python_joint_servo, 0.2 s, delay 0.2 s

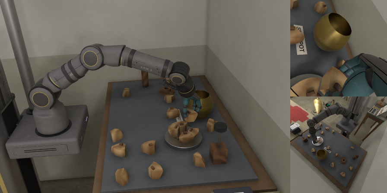R joints 4 49 -14 58 36 59 -62, 625 -56 111, -15 -10 -98, 80 57 -18, 30, tips 12 17 104, 17 60 105, 3 60 105. Torso joints 460. Base. Camera 427 -1000 694, 2 89 -46, 100 -5 -5
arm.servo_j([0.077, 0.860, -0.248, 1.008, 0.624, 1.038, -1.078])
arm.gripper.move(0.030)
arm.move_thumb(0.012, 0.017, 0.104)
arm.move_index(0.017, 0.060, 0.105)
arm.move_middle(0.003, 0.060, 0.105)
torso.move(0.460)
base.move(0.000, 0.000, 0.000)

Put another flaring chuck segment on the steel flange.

arm.servo_j([0.099, 0.920, -0.250, 0.913, 0.623, 1.066, -1.057])
arm.gripper.move(0.015)
arm.move_thumb(0.013, 0.029, 0.102)
arm.move_index(0.017, 0.052, 0.103)
arm.move_middle(0.003, 0.057, 0.104)
